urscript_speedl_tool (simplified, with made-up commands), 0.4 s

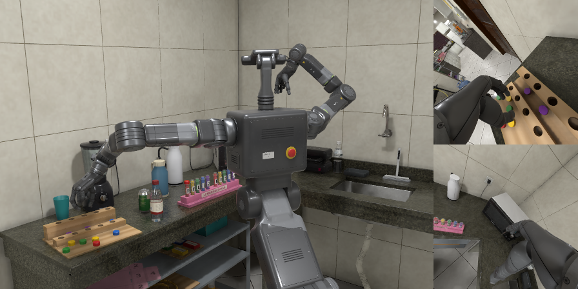R 337 141 2077, 0 100 0, -40 0 92, 96, tips 15 -12 123, 21 106 124, 4 106 125, -13 107 122, -28 104 102. L -538 542 1525, 0 100 0, 80 0 60, 33, tips 15 -23 124, 24 -71 125, 6 -71 125, -10 -41 66, -21 -39 60. Base. Camera 681, 0 19 98, 100 1 0

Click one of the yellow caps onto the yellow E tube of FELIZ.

right: speedl(in_tool([0.001, -0.001, 0.000, 0.00, 0.00, 0.00]), a=5)
right: rq_move(0)
right: set_thumb([0.000, 0.000, 0.000])
right: set_index([0.000, 0.000, 0.000])
right: set_middle([0.000, 0.000, 0.000])
right: set_ring([0.000, 0.000, 0.000])
right: set_little([0.000, 0.000, 0.000])
left: speedl(in_tool([-0.082, -0.155, 0.141, 0.01, 0.00, -0.59]), a=5)
left: rq_move(166)
left: set_thumb([0.000, 0.000, 0.000])
left: set_index([0.000, 0.000, 0.000])
left: set_middle([0.000, 0.000, 0.000])
left: set_ring([0.000, 0.000, 0.000])
left: set_little([0.000, 0.000, 0.000])
set_base([0.000, 0.000, 0.000])
